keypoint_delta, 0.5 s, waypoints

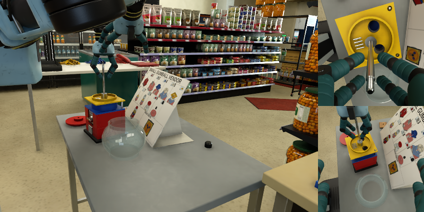R -108 36 755, -23 66 71, 95 0 30, 112, tips 19 -70 129, 19 69 130, -19 69 130, -19 -70 129. L -218 164 937, 0 100 0, 93 0 36, 16, tips 19 16 131, 19 -16 131, -19 -16 131, -19 16 131. Base. Camera 432, 1 30 96, 100 -3 0

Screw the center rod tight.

R500500500i500500500 L512500522462500516538500479t500500500i500499500m500500500r500499500
